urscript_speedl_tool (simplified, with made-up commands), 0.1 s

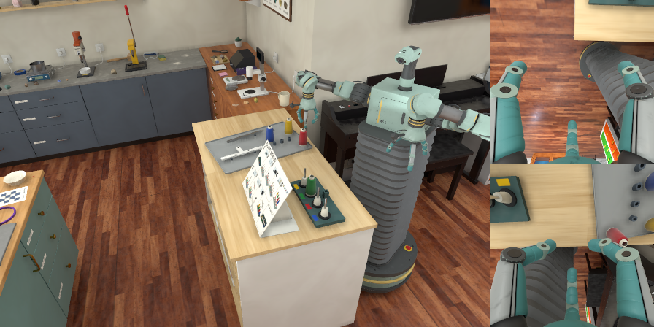R 292 964 1758, -1 100 -1, 31 1 95, 57, tips 0 -37 146, 32 18 147, -32 18 146. L 630 854 1224, 0 100 0, -72 0 70, 142, tips 0 82 147, 71 -41 147, -71 -41 147. Base. Camera 1232, -3 57 82, 100 5 0

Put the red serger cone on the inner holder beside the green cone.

right: speedl(in_tool([0.055, 0.219, -0.012, 0.00, 0.00, 0.00]), a=5)
right: rq_move(153)
right: set_thumb([0.000, 0.000, 0.000])
right: set_index([0.000, 0.000, 0.000])
right: set_middle([0.000, 0.000, 0.000])
left: speedl(in_tool([0.000, 0.000, 0.000, 0.00, 0.00, 0.00]), a=5)
left: rq_move(0)
left: set_thumb([0.000, 0.000, 0.000])
left: set_index([0.000, 0.000, 0.000])
left: set_middle([0.000, 0.000, 0.000])
set_base([0.000, 0.000, 0.00])
